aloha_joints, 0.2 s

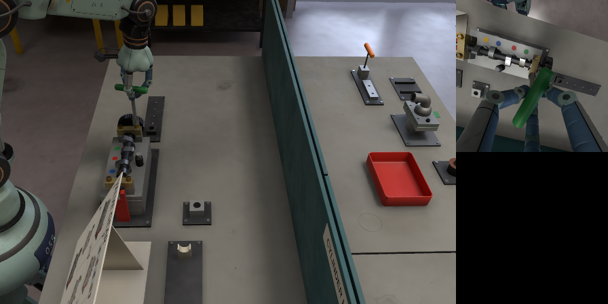R joints -39 8 99 -2 75 -36, 314 258 259, -14 -5 -99, 26 96 -8, 4, tips 0 -12 147, 9 6 147, -5 4 146. Torso joints 285. Base. Camera 497 -758 977, 6 73 -68, 100 -6 3
[-0.675, 0.140, 1.727, -0.029, 1.316, -0.621, 0.03, 0.000, -0.012, 0.147, 0.009, 0.006, 0.147, -0.005, 0.004, 0.146, 0.285, 0.000, 0.000, 0.000]

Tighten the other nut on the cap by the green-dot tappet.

[-0.722, 0.147, 1.724, -0.104, 1.327, -1.057, 0.00, 0.001, 0.002, 0.139, -0.002, -0.006, 0.138, -0.001, 0.000, 0.143, 0.285, 0.000, 0.000, 0.000]
